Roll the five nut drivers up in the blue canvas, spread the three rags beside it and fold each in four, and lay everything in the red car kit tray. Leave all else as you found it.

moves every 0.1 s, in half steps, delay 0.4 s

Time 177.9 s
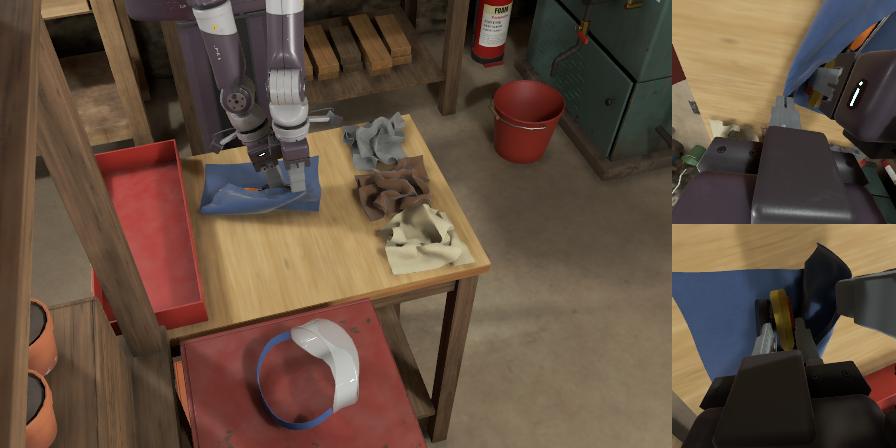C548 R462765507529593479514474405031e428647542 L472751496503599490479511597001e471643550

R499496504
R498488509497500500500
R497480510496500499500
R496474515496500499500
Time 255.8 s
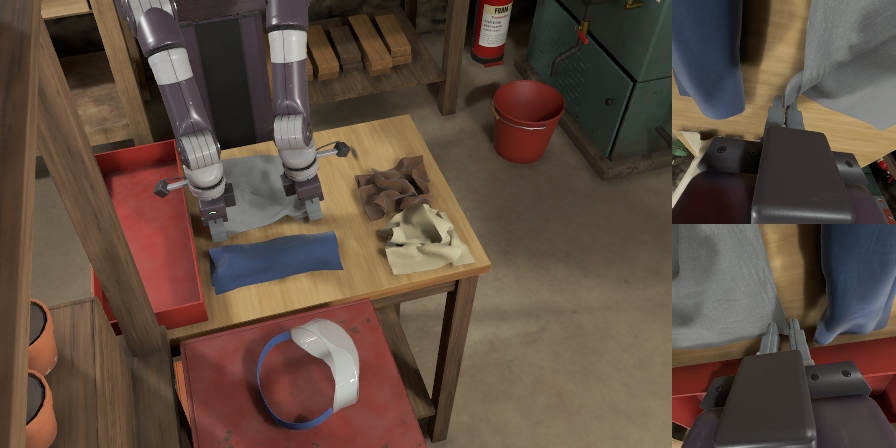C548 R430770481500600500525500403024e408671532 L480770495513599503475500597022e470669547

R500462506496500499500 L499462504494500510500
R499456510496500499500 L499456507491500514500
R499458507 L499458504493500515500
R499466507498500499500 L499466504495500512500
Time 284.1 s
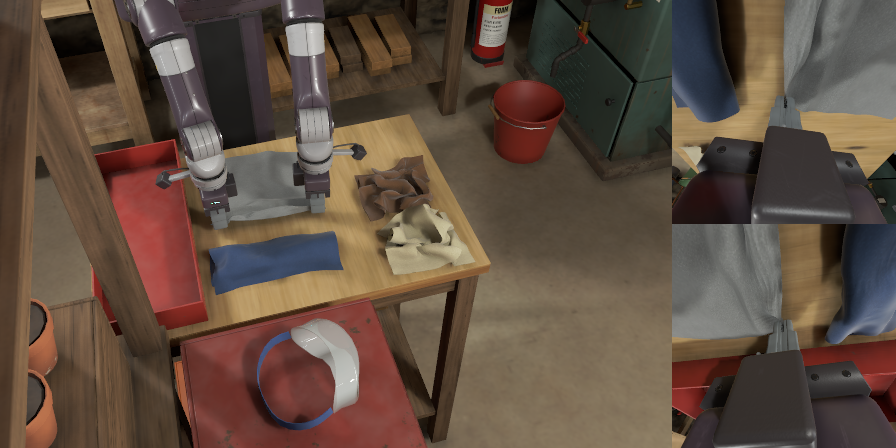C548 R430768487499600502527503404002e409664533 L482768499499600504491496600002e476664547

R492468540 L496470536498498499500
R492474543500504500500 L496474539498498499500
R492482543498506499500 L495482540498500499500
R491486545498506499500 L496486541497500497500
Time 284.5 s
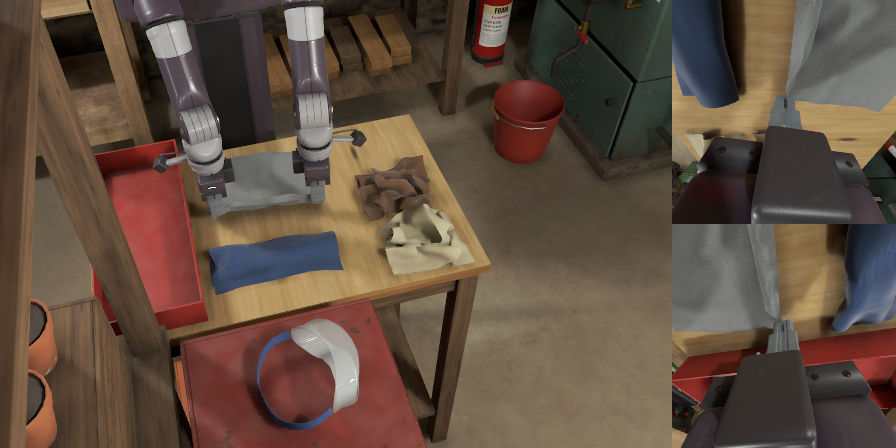C548 R430761492499600501524501403002e409654535 L482762502499600502490498599002e476654548

R490488549497504500500 L495488546
R491488550497504500500 L494490547497500500500
R491492550497506500500 L494492547497500500500
R491494550 L494494547
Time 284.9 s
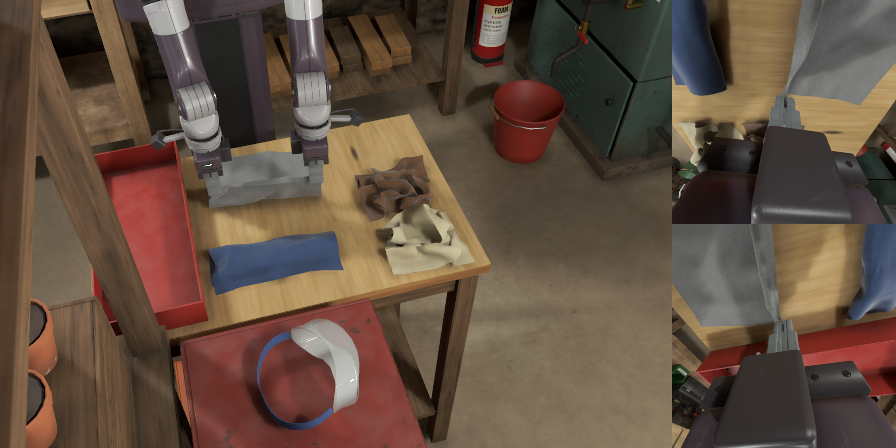C548 R428756500500600500521500402002e409644539 L481757510500600500489500599002e476644551

R491500548498502499500 L494500547498500499500
R491506548497502500500 L494506545497500497500
R491512548497502500500 L494512545496500499500
R493516546496502499500 L495516543
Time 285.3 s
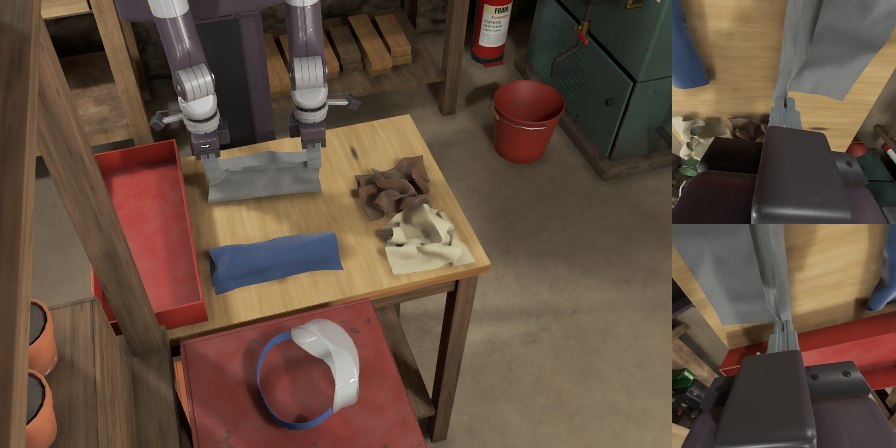C548 R427754511500600497517497401002e409637544 L480755519500600497489503599002e476636554

R494518542 L495520540498500499500
R492520538498502499500 L496522536497500497500
R493522533 L497522531
R495524530497500500500 L497524529
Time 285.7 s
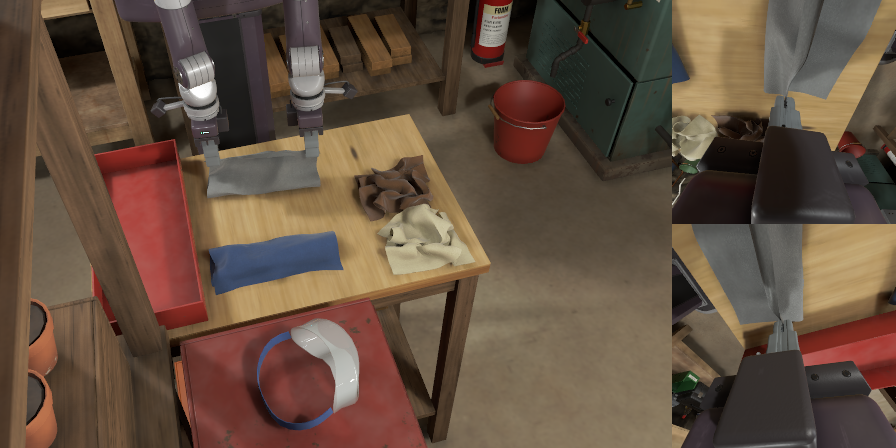C548 R425756521501600496516496401002e410635548 L478756529501600495489505599002e475634555

R495526527 L496526526497500497500
R494528526497500500500 L498526524
R493524520 L499522520
R497516513 L498514514
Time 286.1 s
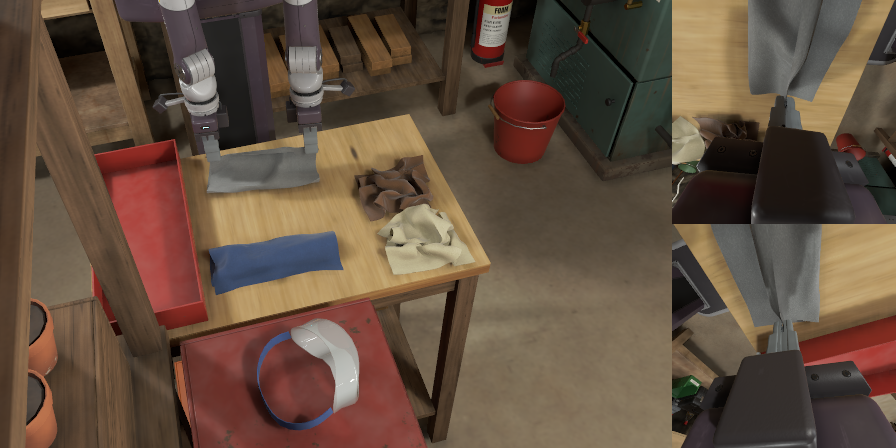C548 R424760529502600494514494401002e412636550 L477761536501600494489506599002e475636555

R498508506 L499508507
R499502502 L500502503e493510533
Le495508537
L500498503498500499500e495508540
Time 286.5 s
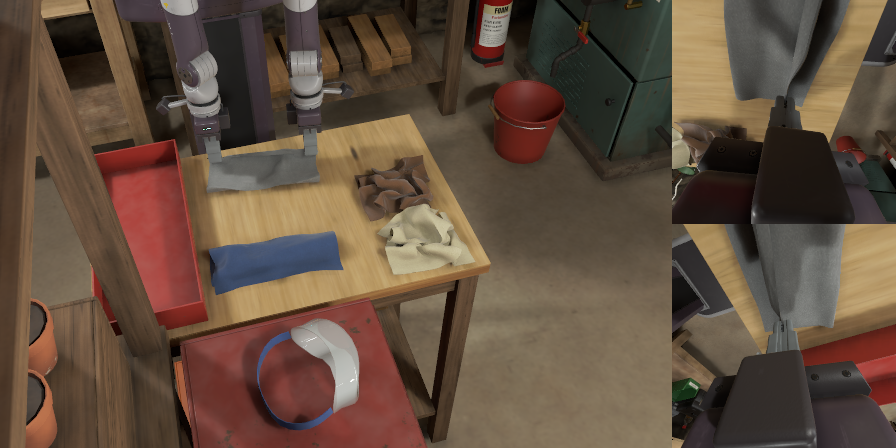C548 R423766534502600492514492401002e412642554 L477767541501600492489508599002e475641558

hold
hold
hold
L500498500
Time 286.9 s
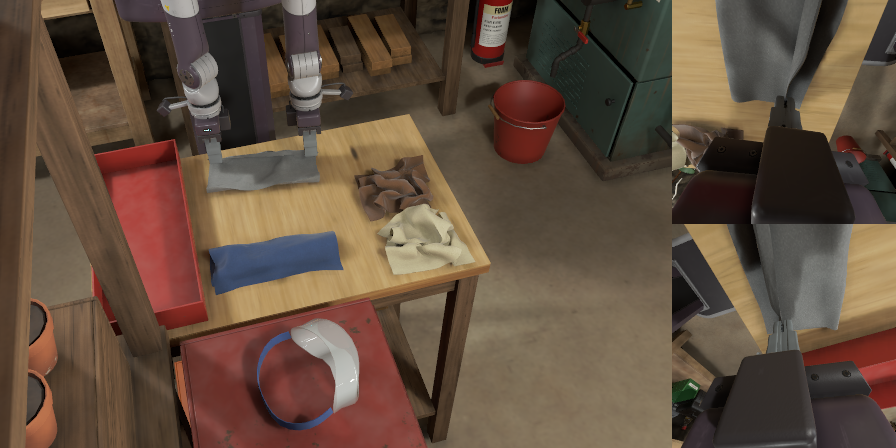C548 R423767535502600492514492401002e412643555 L476768542501600492489508599002e474642557

hold
hold
hold
hold
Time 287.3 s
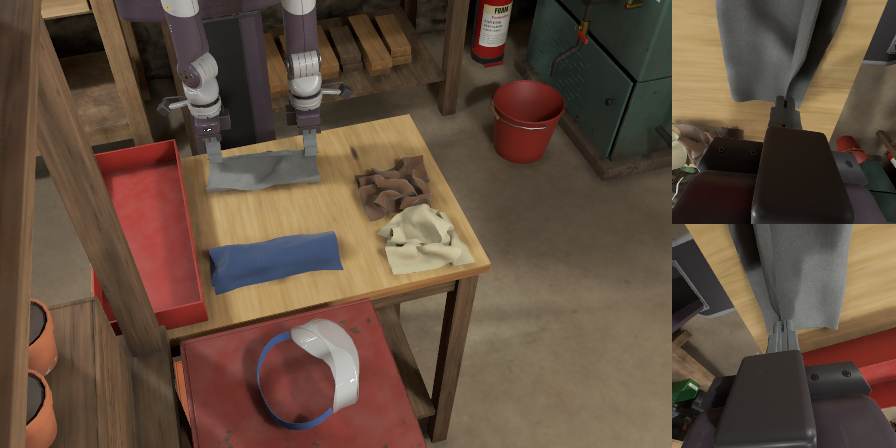C548 R423767535502600492514492401002e412643555 L476768542502600492489508599002e474642557

R499488492503500500500 L501488493503500500500
R501476483506500502500 L501476483506500502500
R501472480507500504500 L501472477509500502500
R501472480509500502500 L502472479509500502500
R501474483507500501500 L501476483508498499500
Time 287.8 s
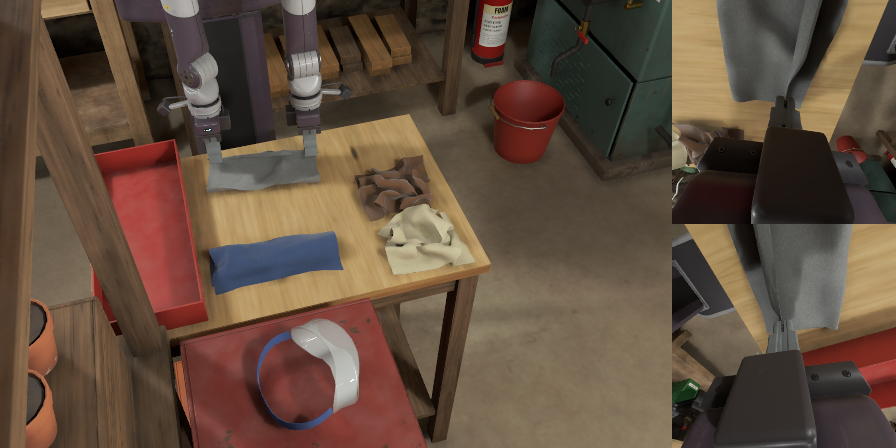C548 R423767535502600492515492401002e412643555 L476768542502600492489508599002e474642557

R500480487506500502500 L502480486506500500500
R501492493 L501490493503500500500
R499506502 L500504500
R499516504 L499518504
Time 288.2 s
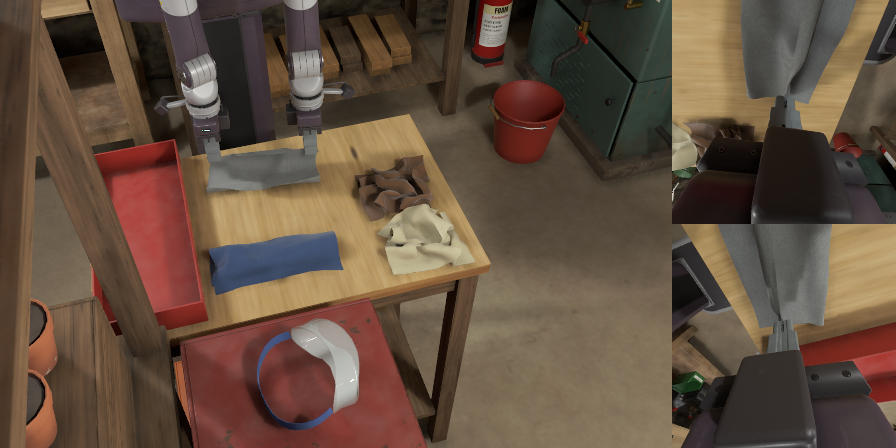C548 R424761530500600498515498401002e413638549 L477762537500600498489502599002e475638554

R499524507 L499528507
R497528510 L498528509
R497526513 L498526512
R497520513 L498522514
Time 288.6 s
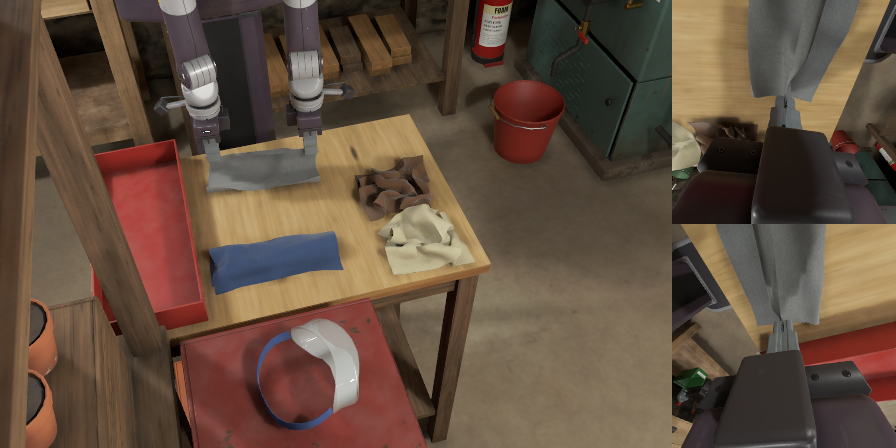C548 R424761529499600500515500401002e412637548 L477762535500600500488500599002e475637554

R497514516 L498516514
R497510519 L499512517
R496510520 L499510520
R496508520 L499508517
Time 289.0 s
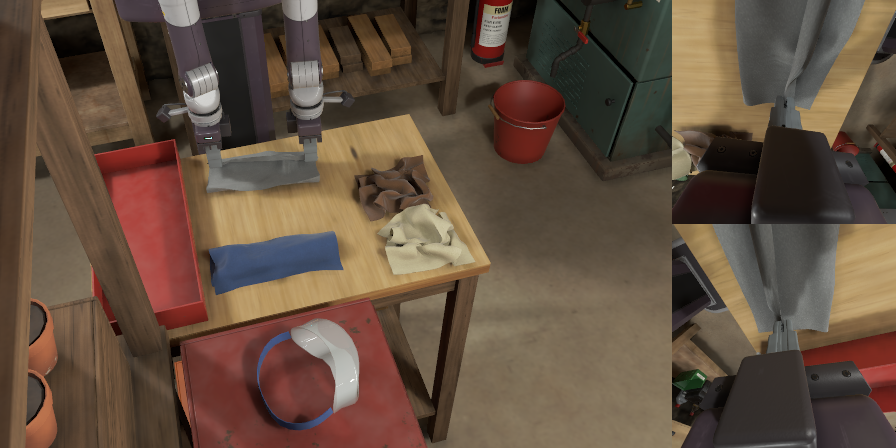C548 R424767531499600500515500401002e414642547 L477768537500600500489500599002e475642553

R497504516 L498504514
R497500510 L499502510
hold
hold
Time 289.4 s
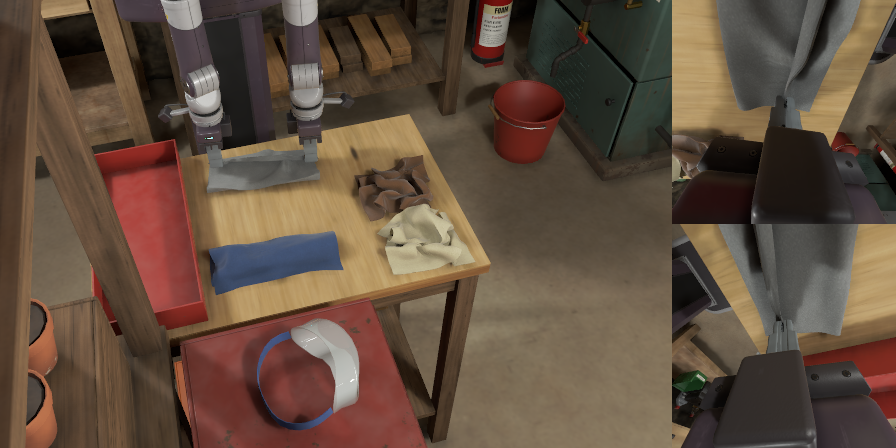C548 R423770534499600500515500401002e415644548 L476771541500600500488500599002e475645552

R499498502500500500510 L499496502500500500510
hold
R499498504 L499494504
R498496506500500500505 L500494506500500500504
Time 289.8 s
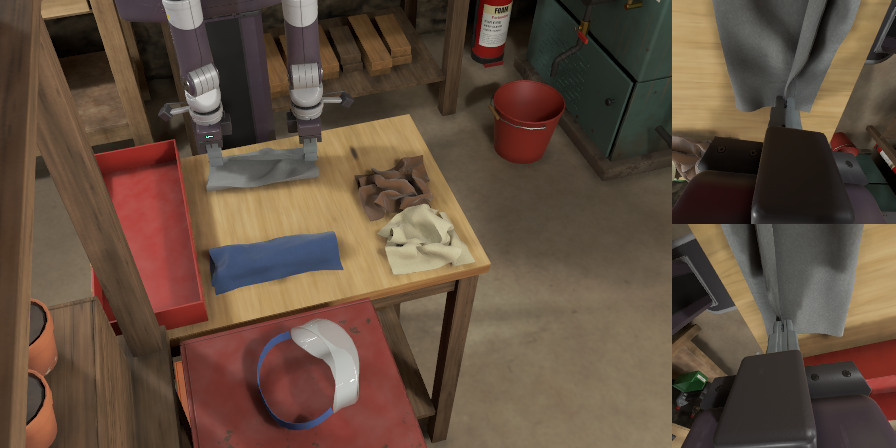C548 R423770536500600500515500401002e415645548 L476772542500600500489500599002e475646552

R498496509 L498496509
R498496512500500500505 L497498513500500500505
R497498516 L499498517
R496498520 L499496520
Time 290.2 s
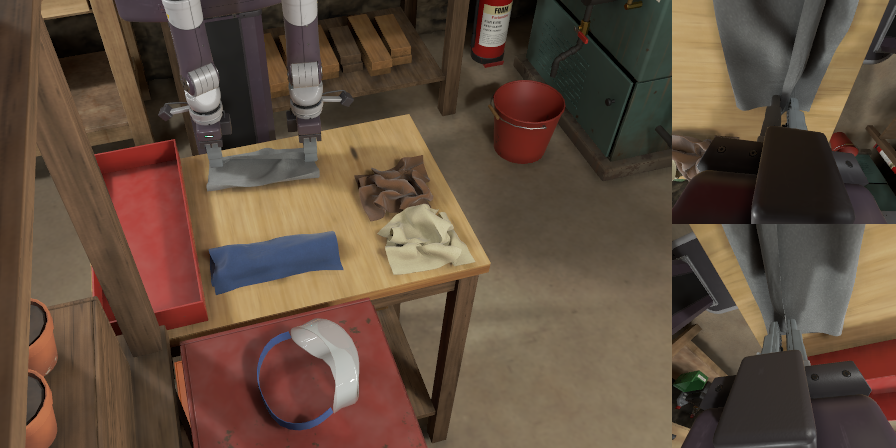C548 R423770536500600500515500401017e415645548 L476771542500600500489500599017e475645552

R496496523 L496496523
R495496525 L495496525
R495498527 L495498527
R495498527500500500503 L497498529500500500503
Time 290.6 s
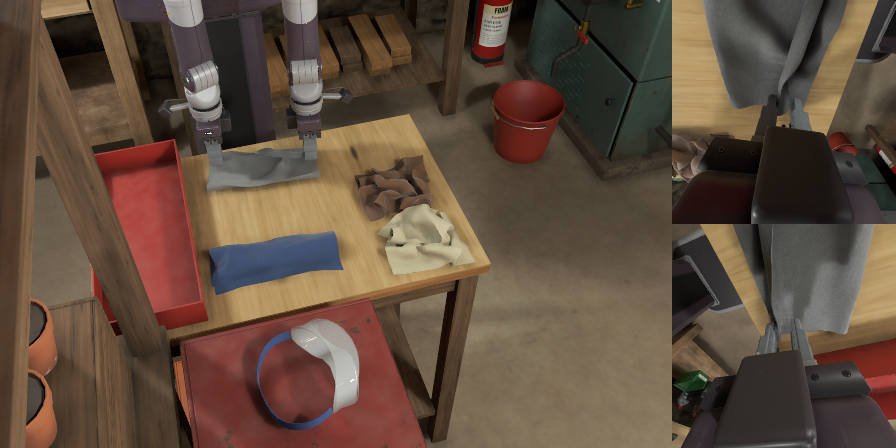C548 R423770539500600500515500401022e416644549 L476771545500600500489500599021e475644553

R496496523 L498496524
R494494519 L497494519
R497488513 L498488514
R498480512500500500503e493484515 L498480512500500500503
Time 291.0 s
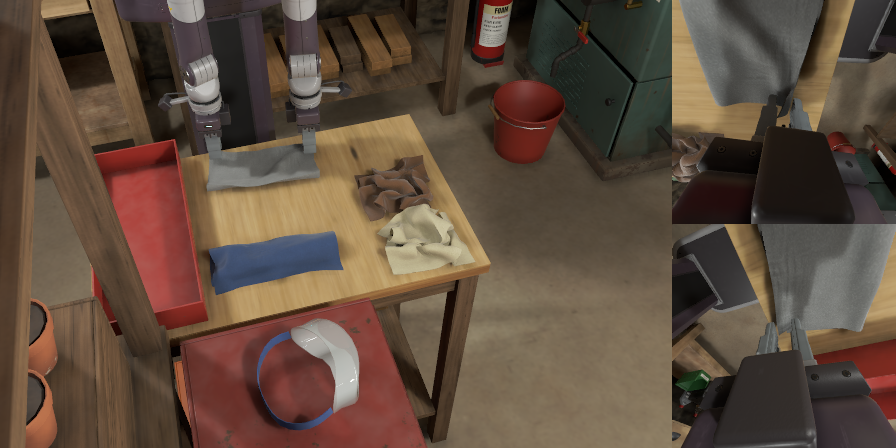C548 R422769544500600500515500401022e417643551 L475770550500600500489500599021e475644553

R498470509e493474515 L498470509
R498464506 L499464507
R499466504 L499466504
R499476504 L499474504
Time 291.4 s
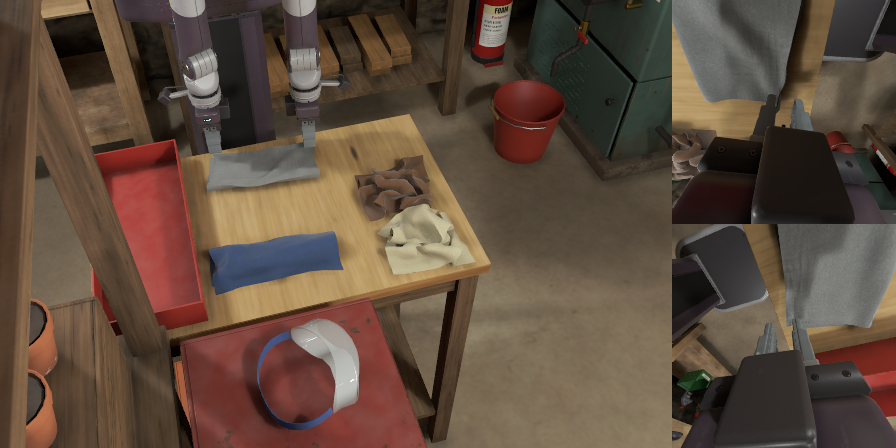C548 R421768548500600500515500401028e417641553 L475768554500600500488500599027e475642554

R499484502 Le494490560
R499494502500500500503 L499494502500500500503
Le493504555
Le495504553
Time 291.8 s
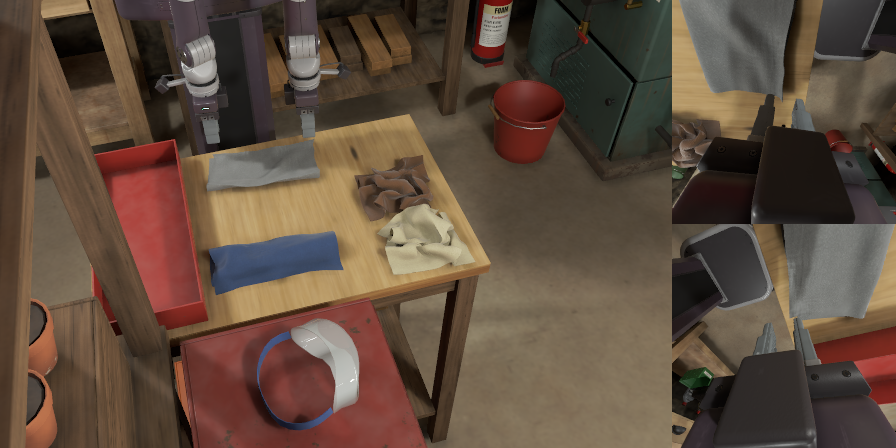C548 R421761549500600500515500401028e416635556 L475762555500600500488500599027e475636556

Le495506553
Le495506553
Le495506553
Le495506553
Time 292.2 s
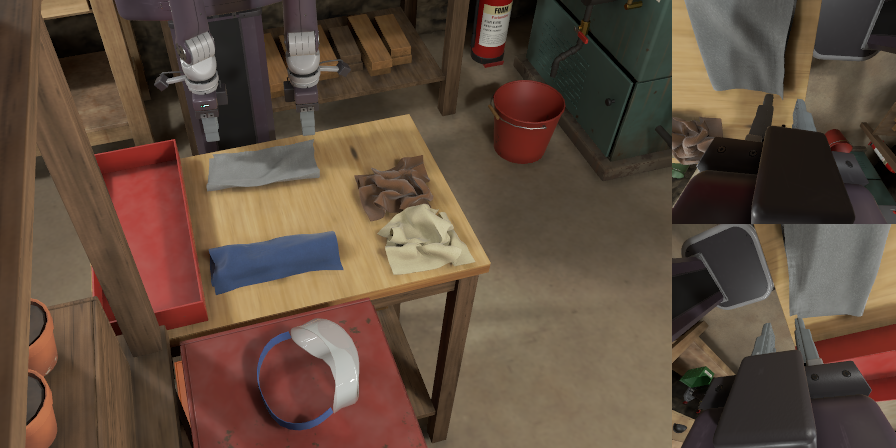C548 R421760549500600500515500401031e415633557 L475761555500600500489500599030e474634557

Le495506553
Le495506553
Le495506553
L500500500
R500500500 L498500499
Le493506552
L499498502e495504553
Le495504553
Le495504553
hold
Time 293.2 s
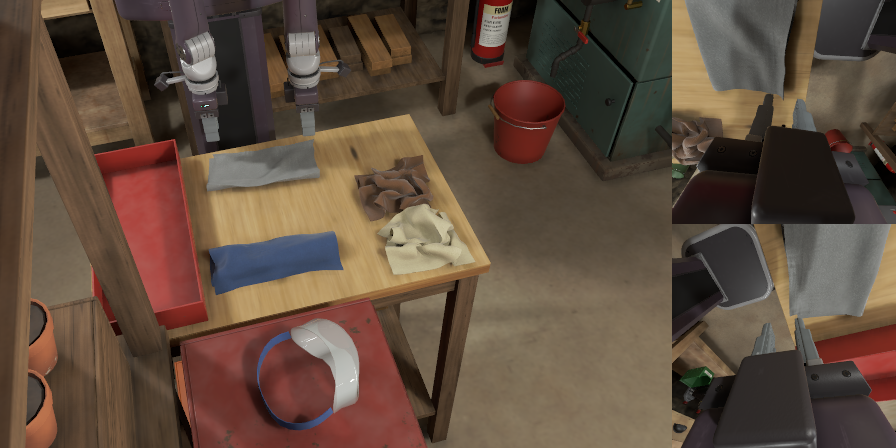C548 R421760549500600500515500401031e415634556 L475761555500600500489500599030e474634557

hold
R506494500500508500500 L507494501
R513490498500514500500 L514488499
R519488496499518502500 L520484498500498500500
R522488495499522502500 L524482499
R526486494499524502500 L528480498500498500500
R529486493499526502500 L532480496500496500500
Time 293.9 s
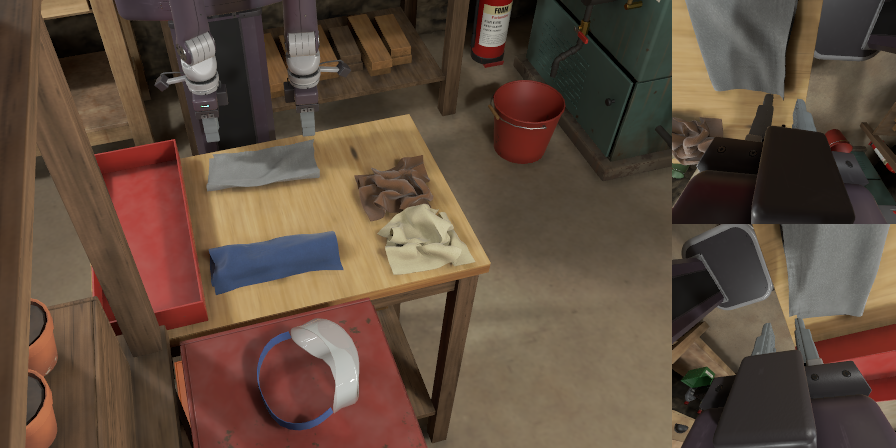C548 R422760548500600500513500401031e416633557 L475760554500600500489500599030e475634557

R532486493499530502500 L535478496
R535486493499532502503 L535476496500498500500
R535488493499532502500 L536476494500496500500
R538488493499534502500 L538476493
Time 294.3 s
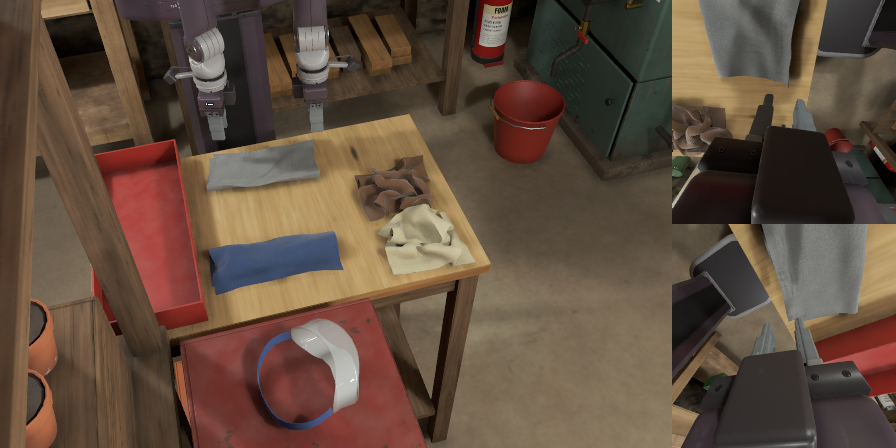C548 R427757547499600500497500400031e418632558 L480757554500600500487500599030e480630559

R536490491499534502500 L538476493500496500500
R535490493499532502500 L538478493
R535492493500530500500 L538480493500498500500
R536496494498530499500 L536480494500498500500
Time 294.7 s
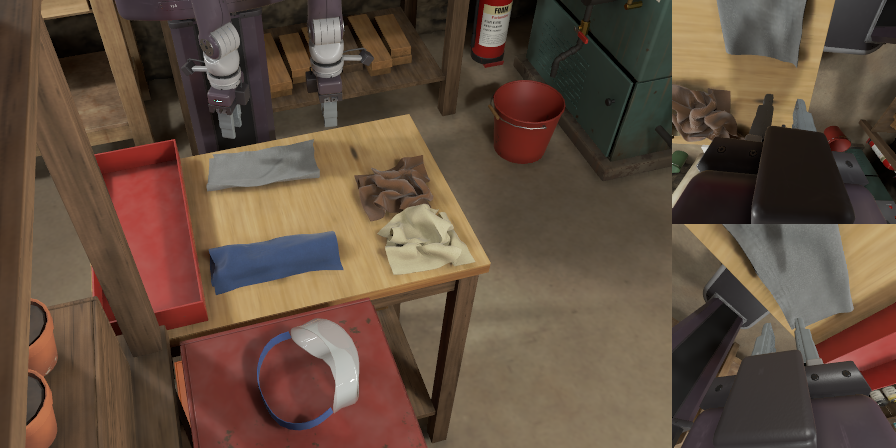C548 R434754545498600499474499403031e420631561 L488752553500600500485500599030e486626562

R534500494497530500500 L535482496500496500500
R534502494499530502500 L535484493
R536506494499532502500 L538484493
R539508494497532503500 L539484491498498499500
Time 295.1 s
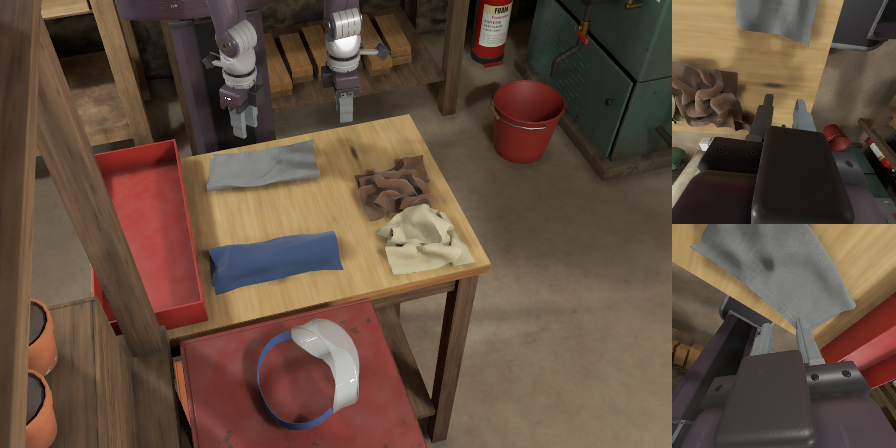C548 R442752543496600500451498413034e424631562 L497748551500600500483500598030e491623565

R542510494496532502500 L542482491498496499500
R542512494497534500500 L542482491498496499500
R544514495497534500500 L542484491
R544516495497534500500 L542484488498498499500
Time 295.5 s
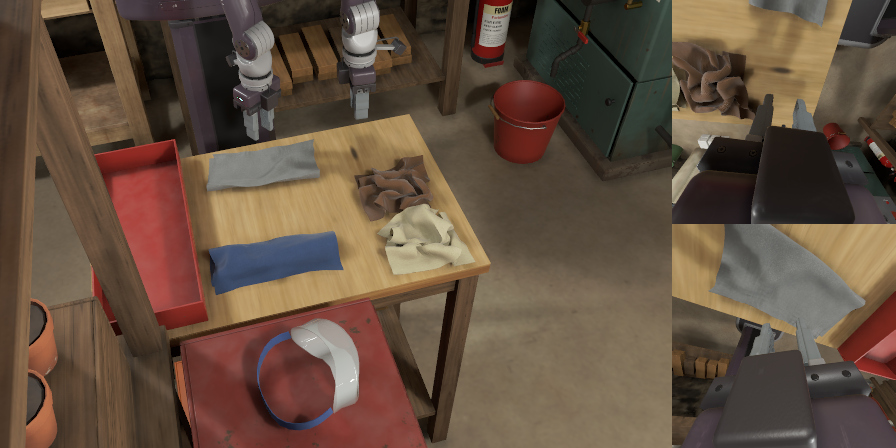C548 R450753542495600500432496427034e428635563 L505745549499600500481500598030e496621568

R541516495496532502500 L540486490498496499500
R538516495496530502500 L539486491
R538516495497528500500 L536486491498498499500
R534514497497526500500 L532486493498498499500
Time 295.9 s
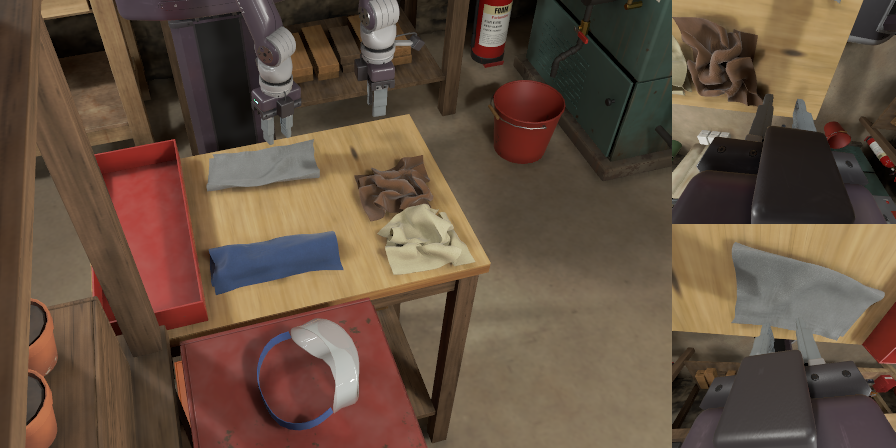C548 R460756540493600499416494446034e433641563 L515741547500600499479501598030e500620571

R528512498497524500500 L526488494498498499500
R524512497497520500503 L524490494498498499500
R517510499498514499500 L517494496
R511506499498510499500 L511494496
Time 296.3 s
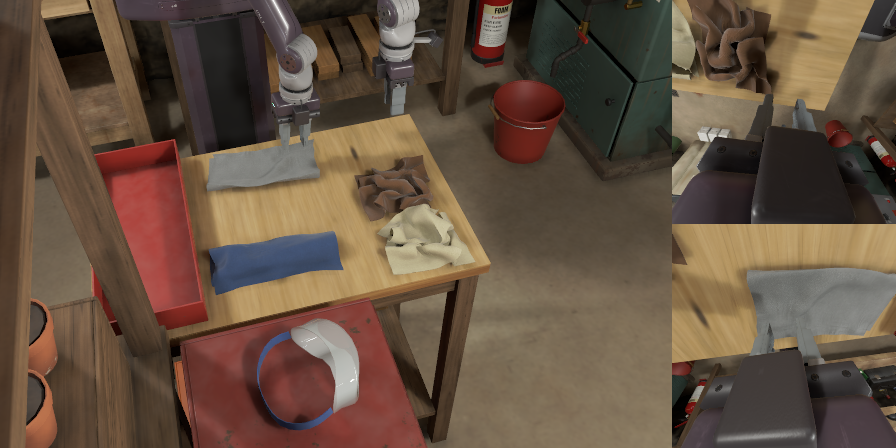C548 R469760539491600499406491467034e437649564 L524739545500600498477502597030e504620573

R506502500 L506496500
R500500500500502500500
hold
hold
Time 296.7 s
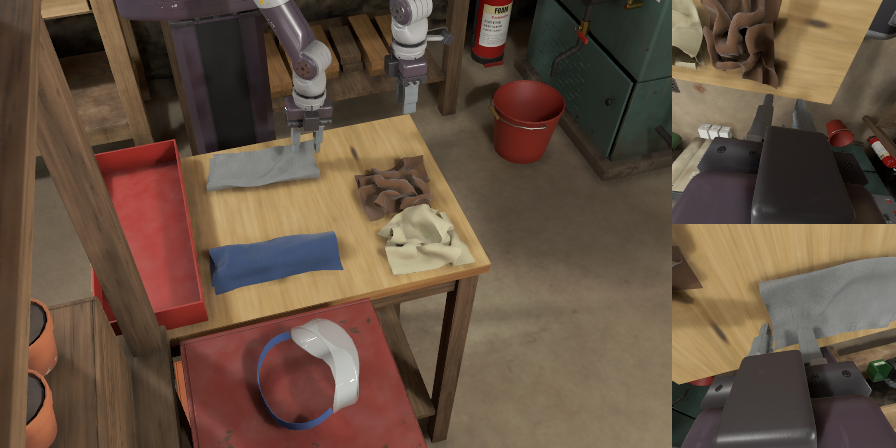C548 R475763538490600499402490481037e440655564 L529737543500600497475503597030e507621574

hold
hold
hold
hold
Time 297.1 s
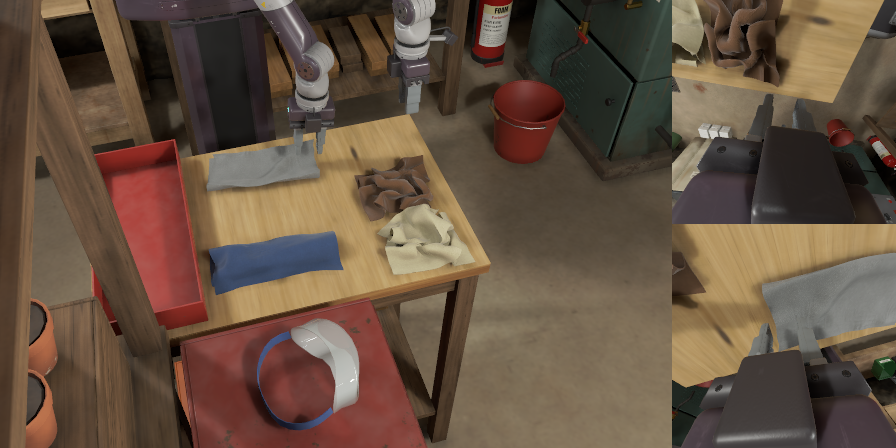C548 R476763538490600499402490484037e440656564 L530737543501600497475503597030e507621574

R496496502 L496496502
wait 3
R499506502
R497512503
R497518503
R497522503
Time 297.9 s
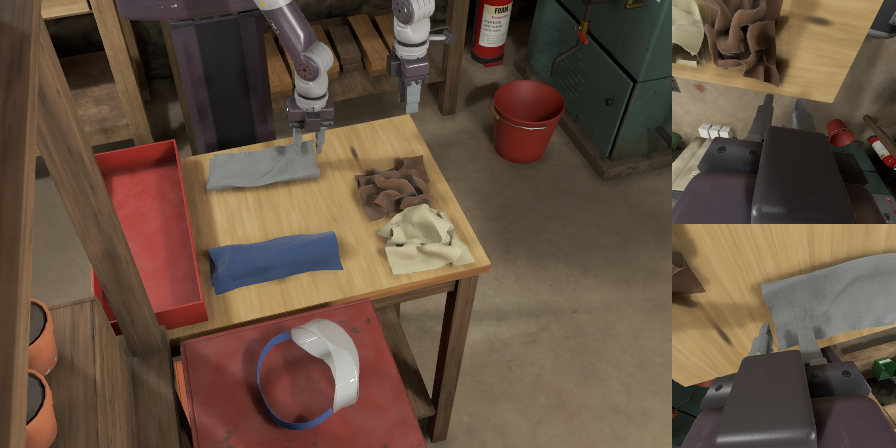C548 R475763538490600499402490484037e440656564 L530737543501600497475503597030e507621574

R497524503
R497522503
R499518502
R499512502
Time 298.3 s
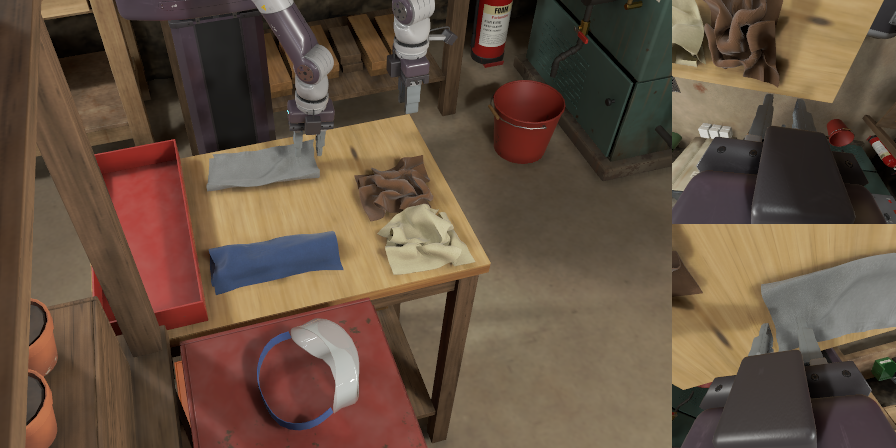C548 R475766538490600499402490484037e441658564 L530737543501600497475503597030e507621574

R497506500
hold
hold
hold
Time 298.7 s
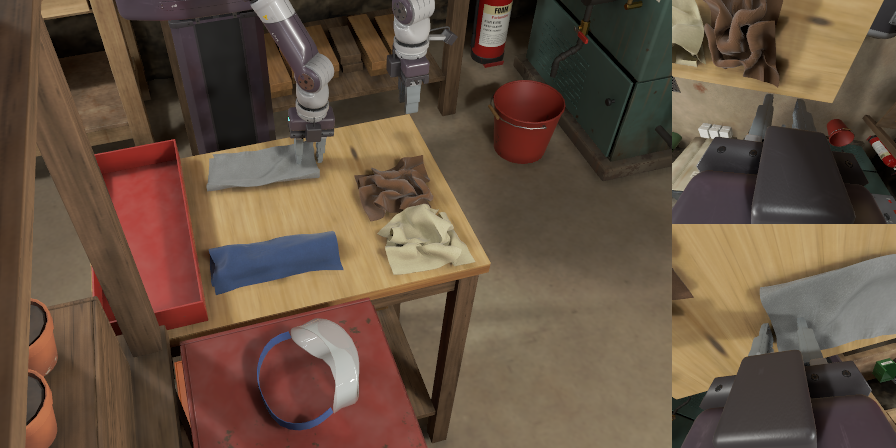C548 R475771538490599499402490484037e441663564 L530737543501600497475503597030e507621574

R499502502
hold
R497504500
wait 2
R497504500500500500495
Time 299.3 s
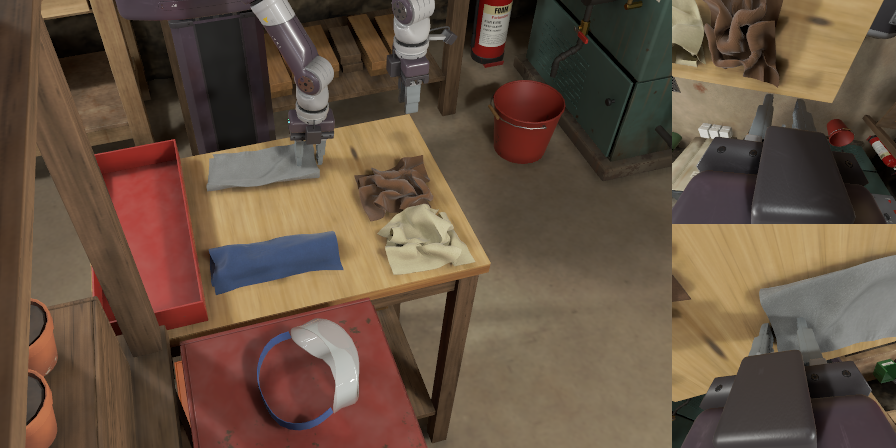C548 R475772538490600499402490484036e441664564 L530737543501600497475503597030e507621574

R496504502
R493504502500500500496
R492504501
R492504501500500503495
R490502499500500503500
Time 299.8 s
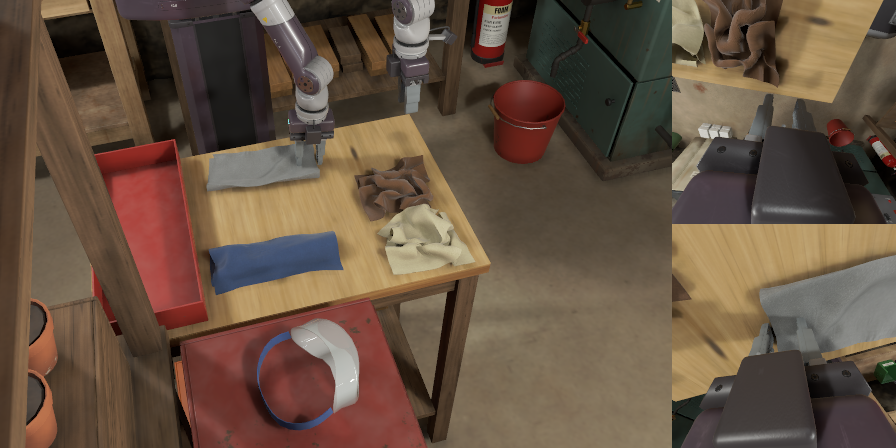C548 R475772538491600499402491484031e441664564 L530737543501600497475503597030e507621574

R490504499500500500496
R489504501
R489502501500500503495
R489504501500500503500
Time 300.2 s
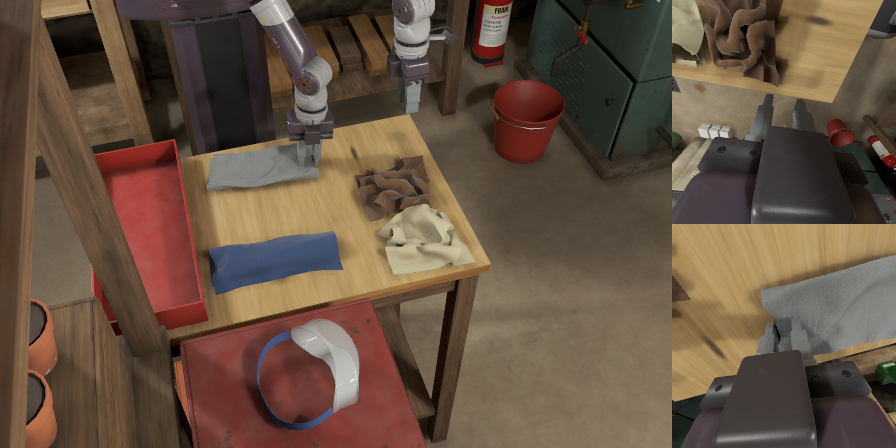C548 R475772538491600499402491484022e441664564 L530737543501600497475503597030e507621574

R492504501500500500495
R492502501
R492502501502500501496
R492504501
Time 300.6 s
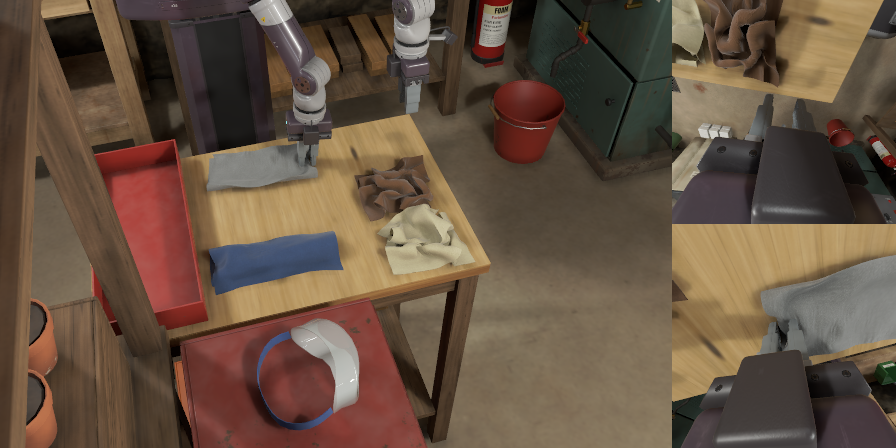C548 R474772538491600499402491484015e440663564 L530737543501600497475503597030e507621574

R492504501500502500497
R490504502
R493504502500500500497
R493504502
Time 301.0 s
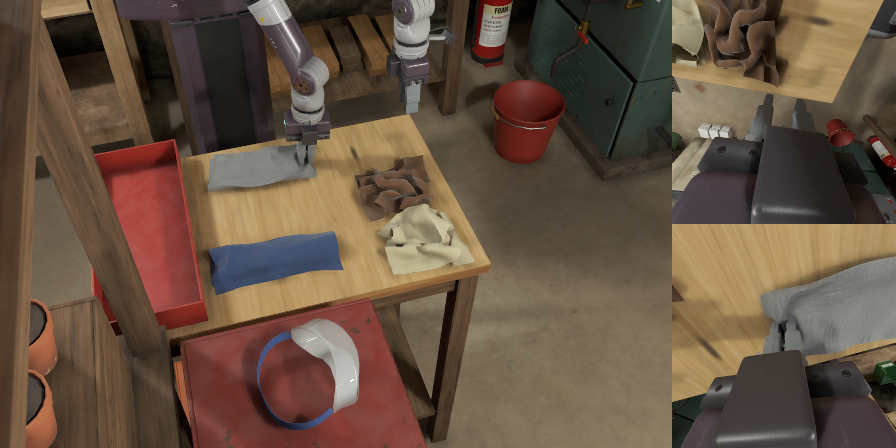C548 R473772538491600499402491483009e440663563 L530737543501600497475503597030e507621574

hold
hold
hold
R495500503500500500510
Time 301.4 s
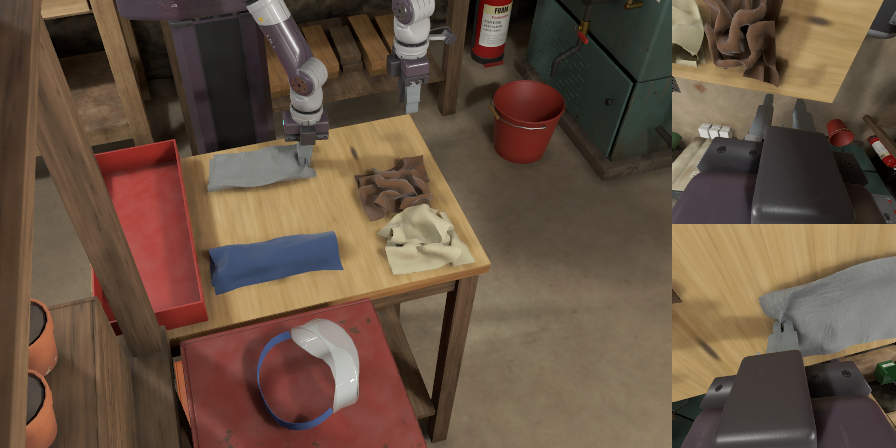C548 R473772537491600499402491484002e440662563 L530737543501600497475503597030e507621574

R495498503
R499496502501500498500
R502494501500500497506
R506494502501500496500
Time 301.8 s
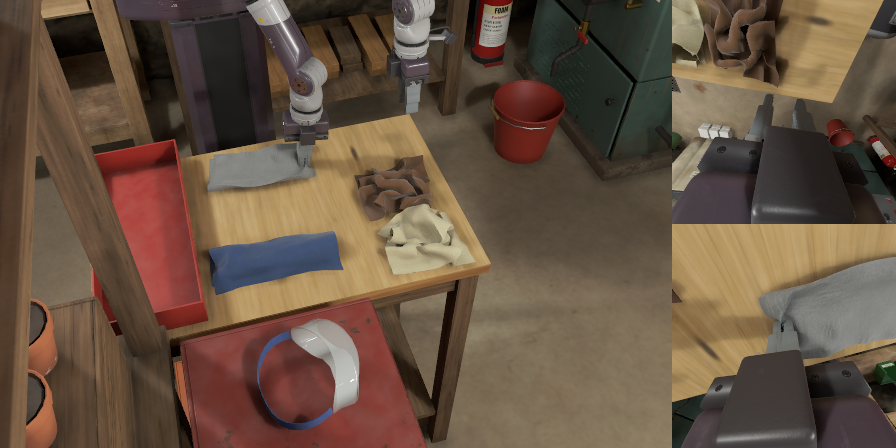C548 R473772537491600499402491484002e440662563 L530737543501600497475503597030e507621574

R509496505501500496506
R513496503500500494500
R517496504500500494500
R522496505501500496500
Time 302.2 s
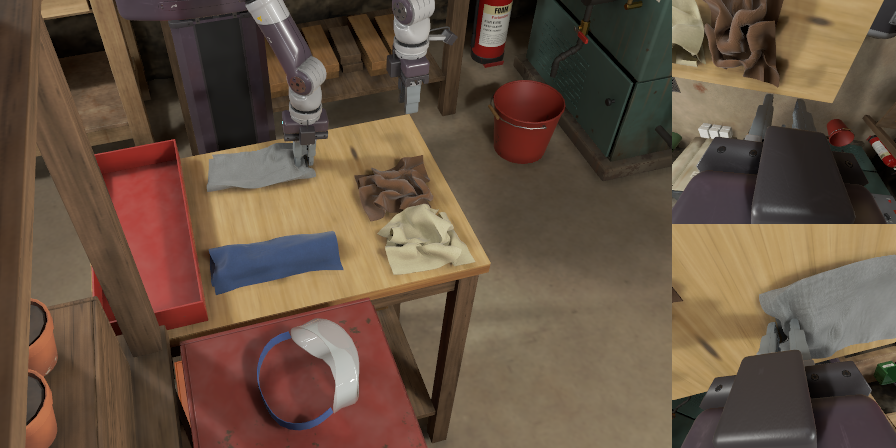C548 R473771537492600499402492484018e440661563 L530737543501600497475503597030e507621574

R523496507502500494500
R522496505
R516494503500500494507
R503486503
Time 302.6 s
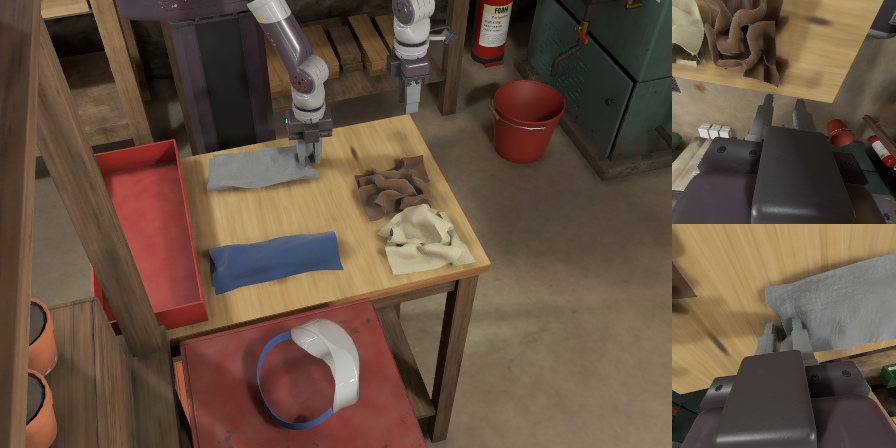C548 R476771538496600499401496484024e440661563 L530737543501600497475503597030e507621574

R492478501500500500505
R483476499500500500500
R479478498
R474486496
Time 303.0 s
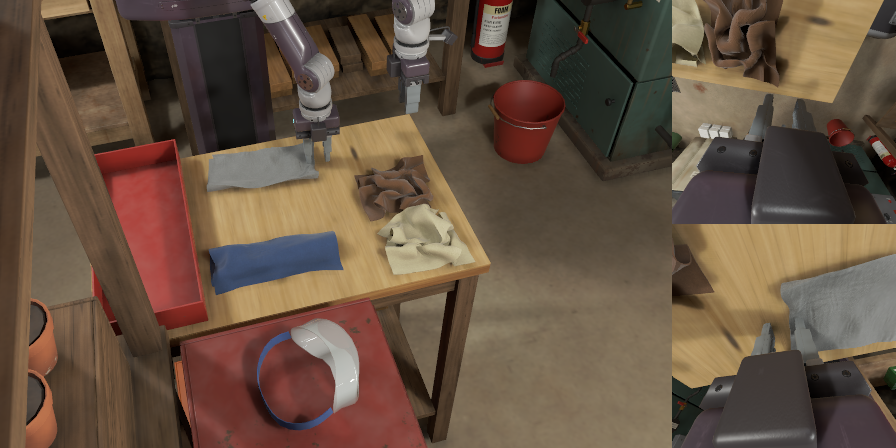C548 R481770539499600500401499484031e441662564 L530737543501600497475503597030e507621574

R471494497
R473500498
R476502498
hold
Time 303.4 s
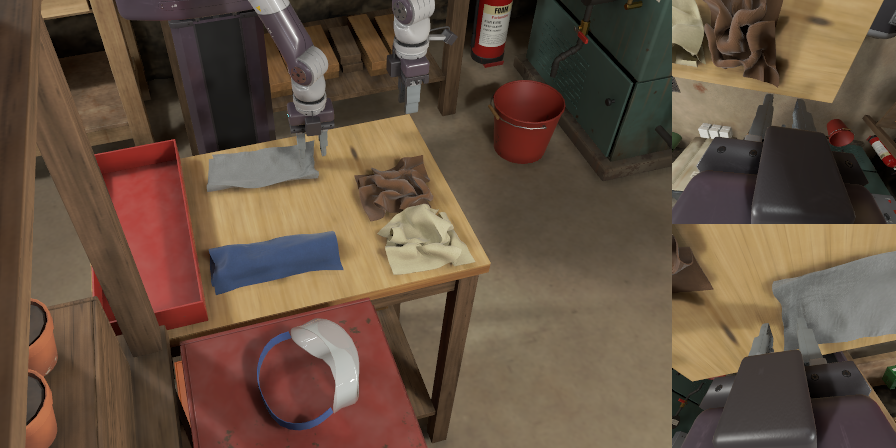C548 R477766538500600500401500483036e439657564 L530737543501600497475503597030e507621574

R494498500
hold
hold
R492506501
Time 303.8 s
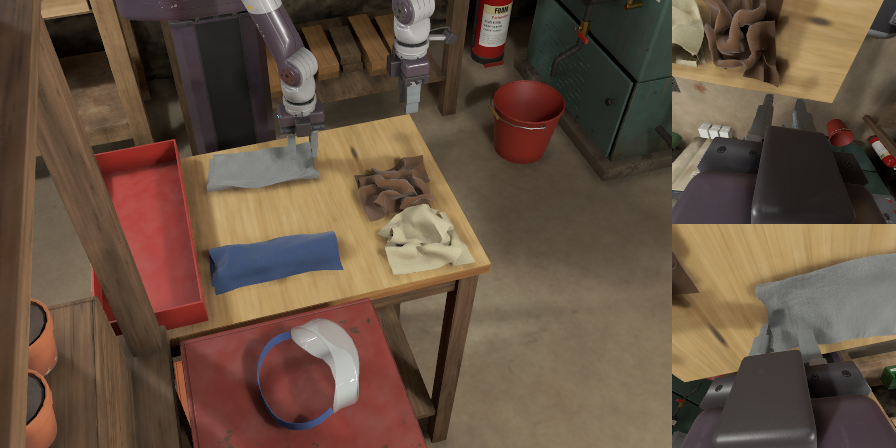C548 R472766537499600500401499483036e437654562 L530737543501600497475503597030e507621574

R487514500
R486518501
R489516501
R492508501
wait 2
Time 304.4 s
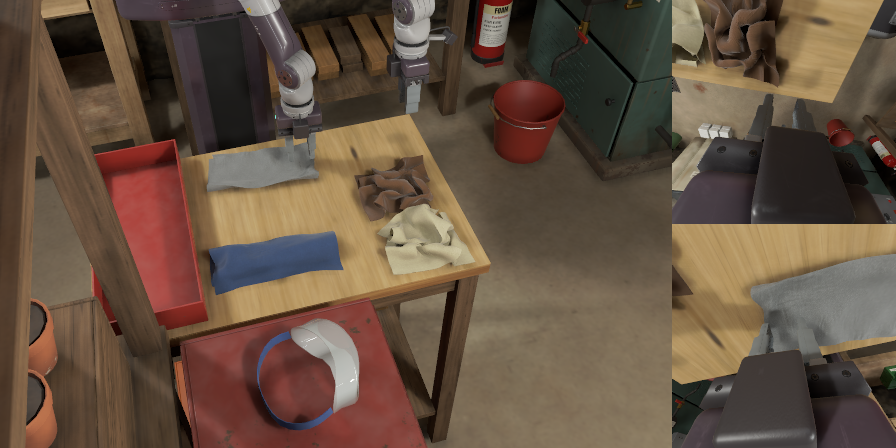C548 R471768537499600500401499484036e437655562 L530737543501600497475503597030e507621574

R499506502
R499514502
hold
hold
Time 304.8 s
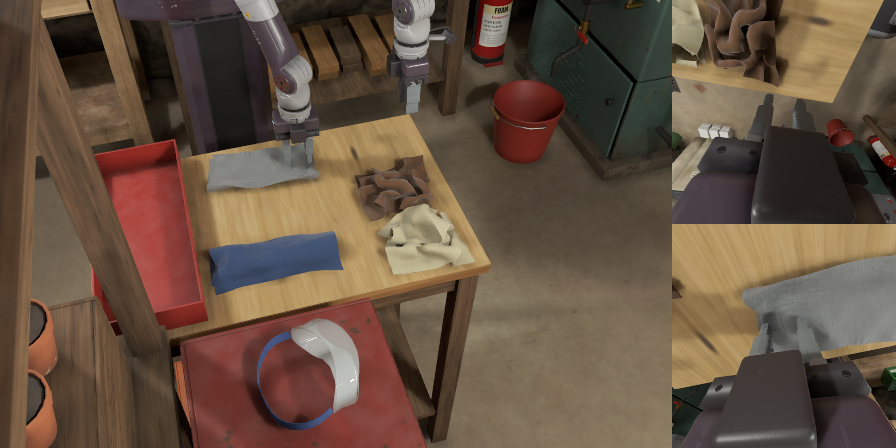C548 R470770537499600500401499484036e437656561 L530737543501600497475503597030e507621574

hold
R497500500
hold
R497502500
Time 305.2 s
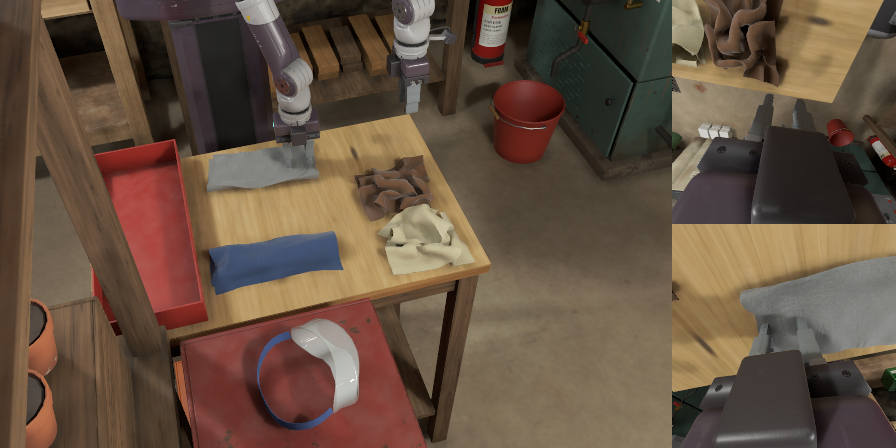C548 R470772537499600500401499484036e437658561 L530737543501600497475503597030e507621574

R497504500
hold
R496504502 L497498500
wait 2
R496506502
hold
R496504502502500501503
